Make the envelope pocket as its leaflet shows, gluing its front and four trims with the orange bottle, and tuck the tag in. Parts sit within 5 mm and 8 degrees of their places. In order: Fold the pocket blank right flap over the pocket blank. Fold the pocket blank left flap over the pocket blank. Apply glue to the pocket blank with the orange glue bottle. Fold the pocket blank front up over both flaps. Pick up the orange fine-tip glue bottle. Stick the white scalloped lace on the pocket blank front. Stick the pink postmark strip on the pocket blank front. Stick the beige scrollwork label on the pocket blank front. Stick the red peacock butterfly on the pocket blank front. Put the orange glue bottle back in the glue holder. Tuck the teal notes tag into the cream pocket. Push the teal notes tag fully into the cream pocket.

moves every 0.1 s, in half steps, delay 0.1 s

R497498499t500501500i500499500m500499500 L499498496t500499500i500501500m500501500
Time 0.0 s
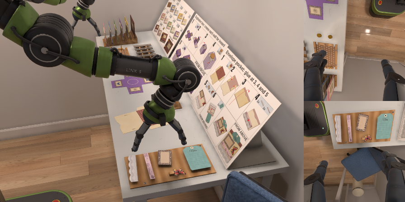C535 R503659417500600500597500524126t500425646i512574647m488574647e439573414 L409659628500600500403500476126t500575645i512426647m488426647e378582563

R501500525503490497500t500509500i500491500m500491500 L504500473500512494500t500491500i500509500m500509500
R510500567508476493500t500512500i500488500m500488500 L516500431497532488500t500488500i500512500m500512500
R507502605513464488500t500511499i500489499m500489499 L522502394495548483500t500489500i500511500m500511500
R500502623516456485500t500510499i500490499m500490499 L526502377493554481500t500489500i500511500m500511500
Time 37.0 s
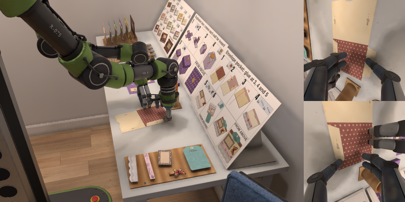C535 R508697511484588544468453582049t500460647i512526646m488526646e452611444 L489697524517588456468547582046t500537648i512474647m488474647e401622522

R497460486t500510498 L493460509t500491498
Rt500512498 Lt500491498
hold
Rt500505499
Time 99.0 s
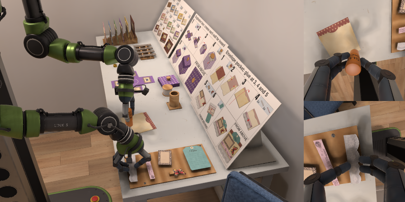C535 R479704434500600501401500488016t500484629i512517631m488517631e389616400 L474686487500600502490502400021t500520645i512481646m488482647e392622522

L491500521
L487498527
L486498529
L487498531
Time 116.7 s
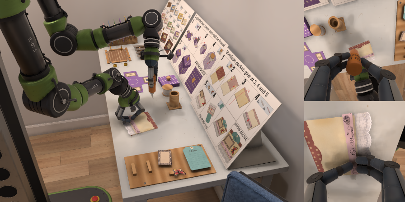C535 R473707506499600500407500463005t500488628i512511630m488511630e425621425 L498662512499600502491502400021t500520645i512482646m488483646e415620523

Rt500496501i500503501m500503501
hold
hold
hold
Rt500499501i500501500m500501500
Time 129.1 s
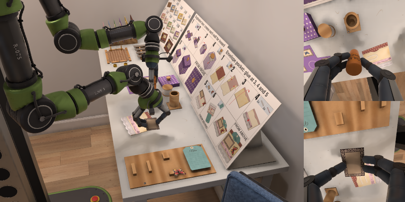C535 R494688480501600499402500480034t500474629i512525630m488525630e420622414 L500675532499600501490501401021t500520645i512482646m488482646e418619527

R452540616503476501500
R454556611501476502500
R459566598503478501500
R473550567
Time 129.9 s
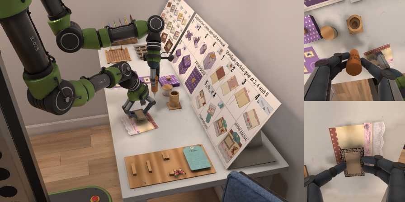C535 R484701507500600500408500462033t500474629i512525630m488525630e427621427 L500675532500600502490502401021t500520645i512482646m488482646e418619527

hold
hold
R499500498
R499500498
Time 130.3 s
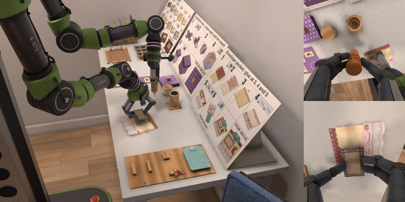C535 R484701506500600500408500462033t500475629i512525630m488525630e427621427 L500675532500600502490502401021t500520645i512482646m488482646e418619527

hold
hold
R496512500
R494526502
R494530502
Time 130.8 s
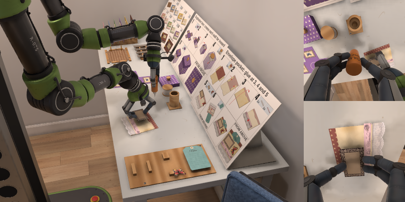C535 R483702506500600500408500462033t500475629i512525630m488525630e427621428 L500675532500600502490502401021t500520645i512482646m488482646e418619527

R496526501
R498518501
R497512499
R497506499
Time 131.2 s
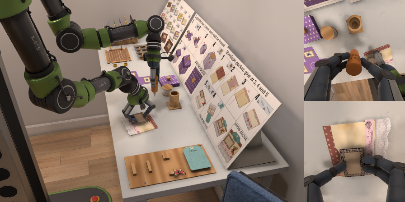C535 R483707507500600500408500462033t500475629i512525630m488525630e428620429 L500675532500600502490502401021t500520645i512482646m488482646e418619527

hold
hold
hold
hold
Ri500499500
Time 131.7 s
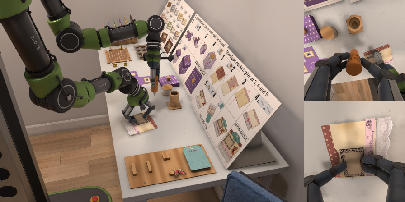C535 R483707507500600500408500462033t500475629i512525630m488525630e428620429 L500675532500600502490502401021t500520645i512482646m488482646e418619527

Rt500499500i500501500m500501500
Rt500497500i500502500m500502500
R499500498i500502500
Rt500497501
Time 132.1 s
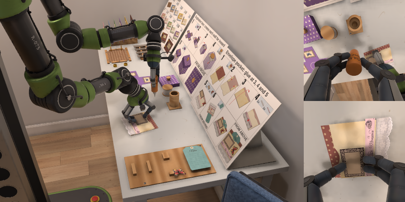C535 R483707507500600500408500462035t500473629i512526630m488526630e428620429 L500675532500600502490502401021t500520645i512482646m488482646e418619527

Rt500497501i500502501m500502501
Rt500497501i500502501
Ri500502501
hold
Rt500498501i500503500
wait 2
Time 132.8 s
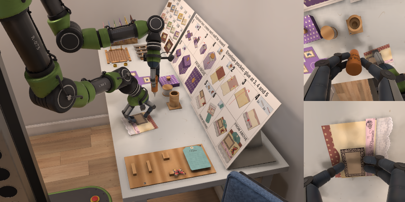C535 R483707507500600500408500462039t500471629i512528630m488527631e428620429 L500675532500600502490502401021t500520645i512482646m488482646e418619527

Rt500494501i500504500m500506500
Rt500493501i500503500m500507500
R499500498i500502500m500507500
hold
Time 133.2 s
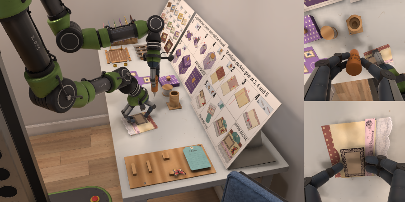C535 R483707507500600500408500462048t500467630i512531630m488533630e428620429 L500675532500600502490502401021t500520645i512482646m488482646e418619527

hold
R499498498m500501500
hold
Rt500499500m500499500
R500494500m500497500
R503486501501500497500t500501500
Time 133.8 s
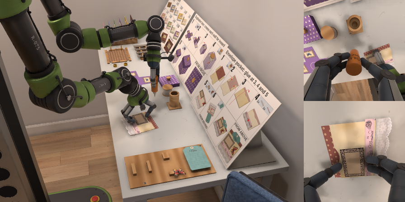C535 R483707507500600500408500462050t500465630i512531630m488533630e428620429 L500675532500600502490502401021t500520645i512482646m488482646e418619527

R513482506503500492500t500502500
R523486510507500484500
R530492512508500482500t500502500
R529498512508500482500
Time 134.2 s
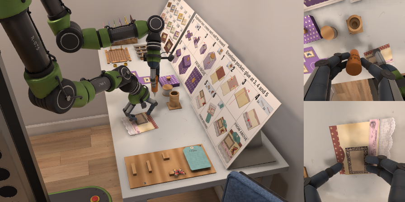C535 R487705508507600503408508462048t500467630i512531630m488532630e428620429 L500675532500600502490502401021t500520645i512482646m488482646e418619527

R521504509506500487500
R510512504
R502512499 Lt500484494i500510497
R499508498
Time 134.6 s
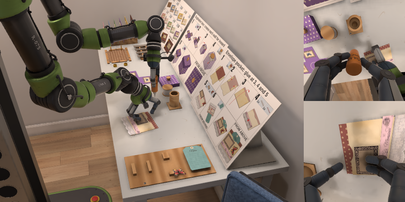C535 R490706510513599505408514462047t500467630i512531630m488531630e428620430 L500675532500600502490502401021t500520645i512482646m488482646e418619527

hold
hold
R499498498m500500501
R499494498i500500501
R493486494499500503500
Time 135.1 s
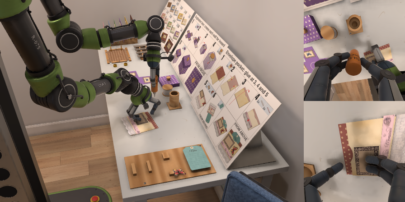C535 R490706510513599505408514462047t500467630i512531630m488531630e428620430 L500675532500600502490502401021t500520645i512482646m488482646e418619527

R481476490497500508500
R469468487493500516500
R462466485491500521500
R467470487492500518500
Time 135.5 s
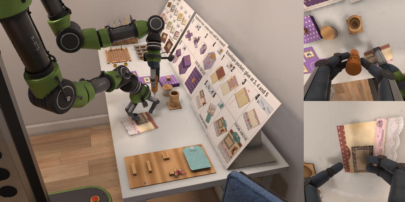C535 R486702508507600503408507462047t500468630i512531631m488531631e427621428 L500675532500600502490502401021t500520645i512482646m488482646e418619527

R479482491
hold
hold
hold
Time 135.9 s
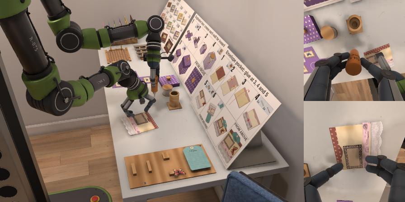C535 R483699507501600500408500462047t500468630i512531631m488531631e427621427 L500675532500600502490502401021t500520645i512482646m488482646e418619527

R497484499
R497472499
R497472499
hold
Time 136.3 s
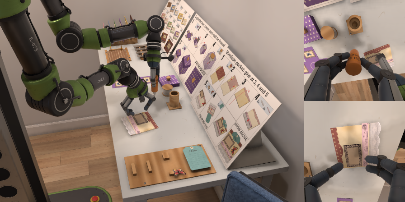C535 R483696507501600500408501462047t500468630i512531631m488531631e426621426 L500675532500600502490502401021t500520645i512482646m488482646e418619527

hold
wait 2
Rt500494505i500505505m500505505
Rt500481514i500518514m500518514
Rt500467515i500533515m500533515
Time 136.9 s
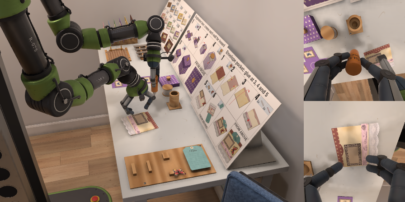C535 R483696507501600500408500462062t500460637i512539638m488539638e426621426 L500675532500600502490502401021t500520645i512482646m488482646e418619527

Rt500468510i500535509m500535509
Rt500481503m500522502
Rt500490500m500510500
Rt500495499m500503500
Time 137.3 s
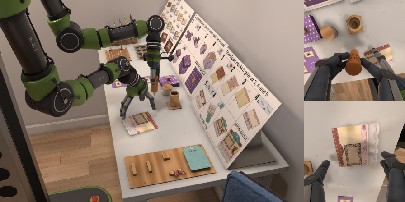C535 R483696507501600500408500462126t500428646i512573647m488573647e426621426 L500675532500600502490502401021t500520645i512482646m488482646e418619527

Ri500501500
R501496493500504500500t500503499i500496500m500495500
R517476463497522503500t500511500i500488500m500488500
R536456429493542505500t500512500i500488500m500489500
R549446403490560506500t500511499i500489499m500490499
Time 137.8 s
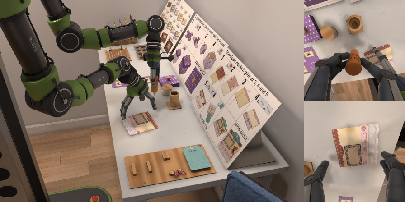C535 R485693504500600499405499469115t500433646i512565647m488565647e426621424 L500675532500600502490502401021t500520645i512482646m488482646e418619527

R554452392488566507500t500511500i500489500m500490500 L497496493
R554464388488568507500t500511500i500489500m500489500 L491486462
R557474389487568505500t500512500i500488500m500489500 L484478427
R556482387485570506500t500511500i500488500m500489500 L478480401497498499500
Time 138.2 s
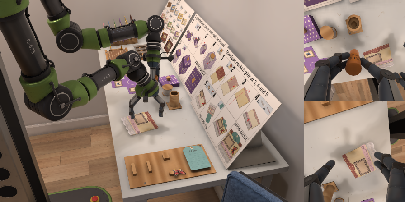C535 R494686486494600494400494507088t500447646i512552647m488553647e427621422 L499674529500600502490502401021t500520645i512482646m488482646e416620526

R556488387485570506500t500512500i500488500m500489500 L475492389
R556494387486570508500t500512500i500488500m500489500 L475506389
R557500389488568507500t500512500i500488500m500488500 L475518389497500499500
R557506389487568505500t500512500i500488500m500488500 L476534396
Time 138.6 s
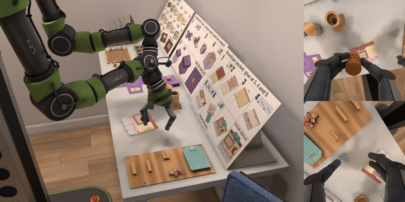C535 R505684466486599491413492548059t500462646i512537647m488539647e432620424 L496673510500600501491501400021t500520645i512482646m488482646e410621522

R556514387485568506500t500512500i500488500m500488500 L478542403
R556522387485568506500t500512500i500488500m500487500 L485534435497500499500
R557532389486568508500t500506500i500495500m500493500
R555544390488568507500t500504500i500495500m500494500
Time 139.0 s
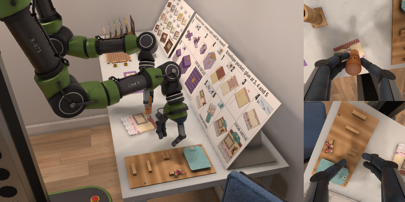C535 R515687447478597491440494580031t500476646i512523647m488525647e443618425 L493679495501600500491500400021t500520645i512482646m488482646e408621520

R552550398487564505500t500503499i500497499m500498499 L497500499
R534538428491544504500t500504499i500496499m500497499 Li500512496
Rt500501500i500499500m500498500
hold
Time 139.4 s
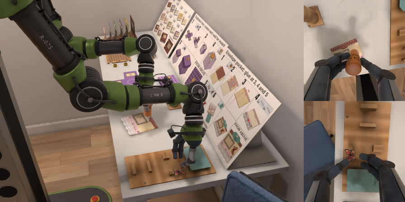C535 R523695431472596494470497595023t500480645i512519646m488521646e456614425 L493680495501600500491500400021t500520645i512482646m488482646e408621520

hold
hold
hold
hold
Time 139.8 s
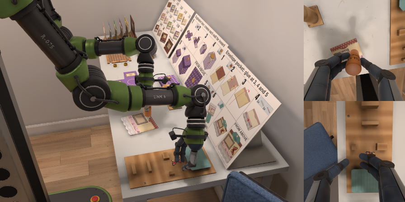C535 R523695431472596494471498596023t500479645i512520647m488520647e455614425 L492680495501600500491500400021t500520645i512482646m488482646e407621520

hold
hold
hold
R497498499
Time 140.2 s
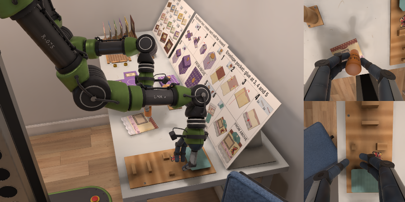C535 R523695431472596494471498596023t500479645i512520647m488520647e455614425 L493680495501600500491500400021t500520645i512482646m488482646e408621520

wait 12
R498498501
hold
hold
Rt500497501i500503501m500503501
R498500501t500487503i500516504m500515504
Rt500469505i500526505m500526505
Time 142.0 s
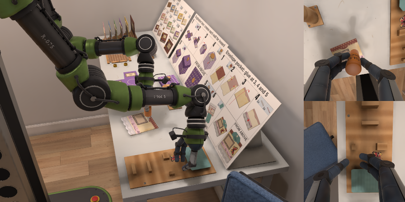C535 R523695431472596494471498596027t500478646i512522647m488522647e455614425 L493680495501600500491500400021t500520645i512482646m488482646e408621520

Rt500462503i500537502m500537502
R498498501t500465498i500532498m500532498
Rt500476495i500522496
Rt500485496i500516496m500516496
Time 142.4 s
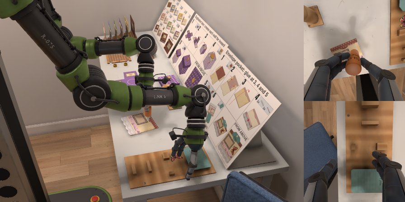C535 R523695431472596494471498596107t500436649i512561650m488560650e456614426 L493680495501600500491500400021t500520645i512482646m488482646e408621520

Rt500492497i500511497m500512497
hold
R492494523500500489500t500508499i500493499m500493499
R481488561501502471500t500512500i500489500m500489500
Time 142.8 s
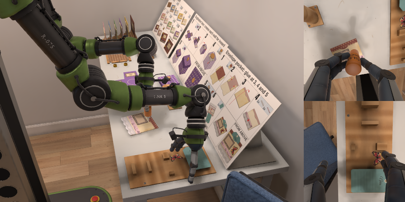C535 R523695431472596494471498596126t500426646i512573647m488573647e455614426 L493680495501600500491500400021t500520645i512482646m488482646e408621520

R472502593501504459500t500512500i500489499m500490499
R469532605503504454500t500511500i500490499m500491499
R475548583502504462500t500511500i500489500m500490500
R485538549t500511500i500488500m500489500
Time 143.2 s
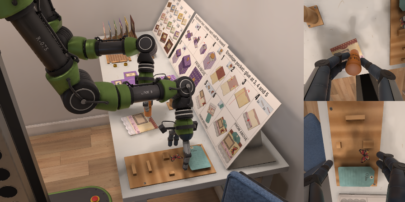C535 R519697446495600495473504596099t500441646i512557647m488558647e444618427 L492680495501600500491500400021t500520645i512482646m488482646e408621520

Rt500511500i500488499m500489500
Rt500511496i500488495m500489498
R499498498502500499500t500511491i500488489m500489492
Rt500513485i500487486m500488487
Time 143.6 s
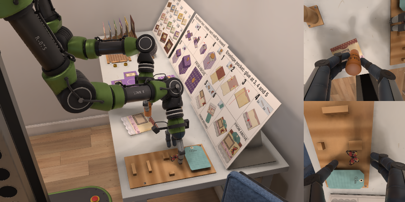C535 R519701450501600495474505596070t500456644i512541643m488544646e443618428 L493680495501600500491500400021t500520645i512482646m488482646e408621520

Rt500512487i500489489m500488486
Rt500511492i500490494m500489491
Rt500510497i500491498m500490496
Rt500506500i500495500m500494499
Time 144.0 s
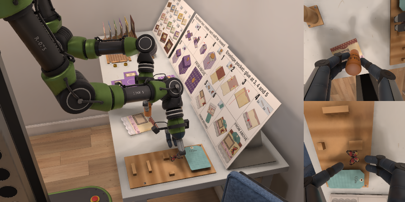C535 R519700450502600496474504596040t500471630i512527631m488529631e443618427 L492680495501600500491500400021t500520645i512482646m488482646e408621520

Rt500504500i500496500m500495500
Rt500502499m500498499
Rt500501500i500499500m500498500
hold
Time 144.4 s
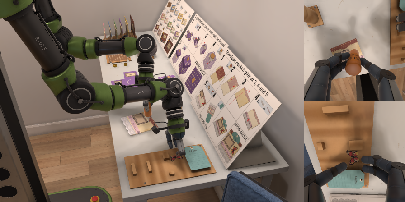C535 R519701450501600496474504596028t500477629i512522631m488522631e443618427 L493680495501600500491500400021t500520645i512482646m488482646e408621520

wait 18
R497514499
R499530496500502500500
R499536496
R499530496
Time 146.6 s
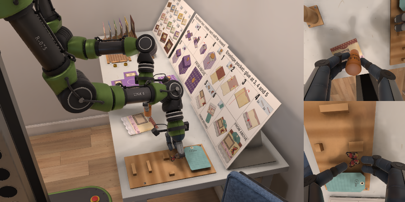C535 R519705450501600496475504597028t500477629i512522631m488522631e444617428 L493680495501600500491500400021t500520645i512482646m488482646e408621520

R497522499
R497516499
hold
hold
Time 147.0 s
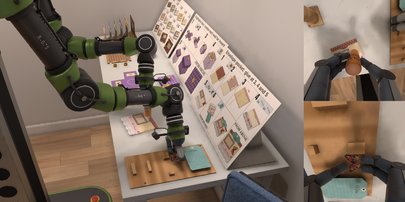C535 R519707450502600496475504597028t500476629i512522630m488522630e446617429 L492680495501600500491500400021t500520645i512482646m488482646e408621520

hold
hold
Rt500508501i500496501m500496501
Rt500510501
Rt500505500i500496500m500495500
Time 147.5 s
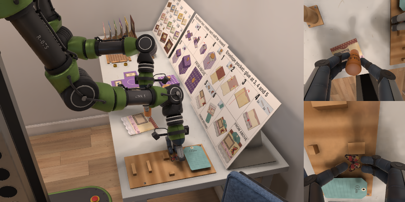C535 R519707450502600496475504597020t500482629i512519630m488519631e446617429 L493680495501600500491500400021t500520645i512482646m488482646e408621520

Rt500502500i500498500m500498500
Rt500502499i500498499m500498499
Rt500504498i500497499m500497499
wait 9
R497504499
hold
hold
hold
R497502499
R497498499
R497488499
